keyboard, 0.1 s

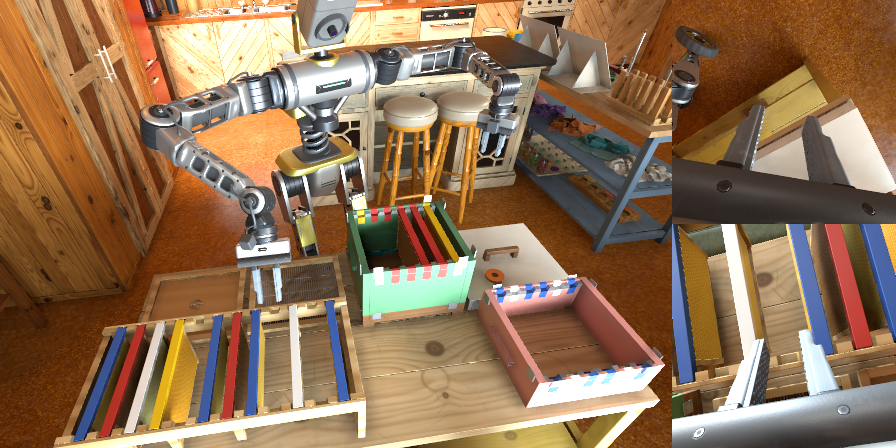R -170 618 542, 7 84 -54, -99 0 -12, 29. L 479 580 1103, 1 100 1, 78 0 -62, 36. Base. Camera 821, -2 62 79, 100 4 0

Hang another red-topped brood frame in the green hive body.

R> a18 f6 s13
